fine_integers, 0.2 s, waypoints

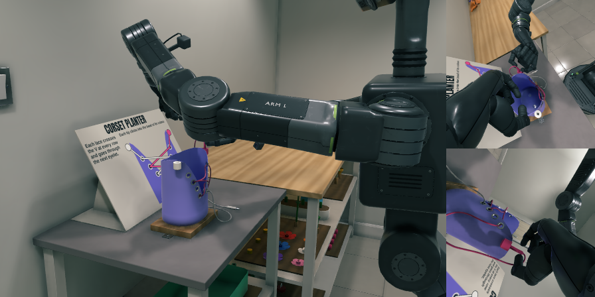R 527 -71 224, 83 50 -24, -53 85 -4, 8, tips 17 30 107, 18 63 108, 6 43 70, -10 41 60, -21 40 55. L 533 57 299, -23 19 -96, -2 98 20, 6, tips 18 -32 107, 18 -63 107, 6 -43 74, -10 -40 66, -22 -39 59. Base. Camera 13 965 500, 39 -89 -25, -92 -40 1
52727,-7060,22378,-5313,17511,3539,843,1737,2991,10670,1767,6348,10761,647,4319,7002,-988,4122,6018,-2142,3963,5494,53340,5664,29935,640,-29004,-2837,646,1796,-3150,10671,1809,-6256,10737,649,-4337,7377,-1017,-4010,6602,-2154,-3930,5927,0,0,0

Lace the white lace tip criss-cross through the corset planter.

52178,-7300,22378,-5289,17496,3567,823,1766,2984,10657,1799,6326,10804,647,4319,7402,-994,4038,6469,-2042,3863,5794,53362,5663,29898,614,-29065,-2863,634,1790,-3156,10678,1809,-6246,10729,647,-4337,7300,-1029,-4010,6631,-2124,-3934,5932,4,-5,0
